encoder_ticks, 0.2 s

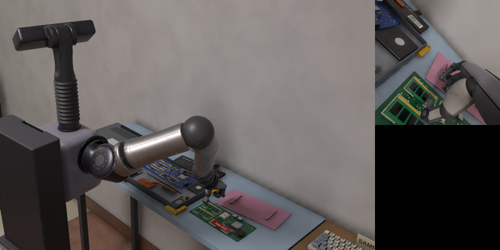R joints 146 51 -4 123 26 23 -66, 450 -263 40, 1 10 -100, 100 -9 0, 28, tips 13 11 91, 13 67 92, 5 36 62, -8 34 55. Torso joints 741. Base. Camera -699 -1060 991, 70 57 -43, 64 -77 3
3708,2627,2003,3451,2341,2306,1293,28,13,11,91,13,67,92,5,36,62,-8,34,55,741,0,0,2048

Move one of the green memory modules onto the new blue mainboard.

3684,2643,2017,3445,2325,2317,1294,24,13,15,91,13,65,91,5,36,62,-8,34,55,741,0,0,2048
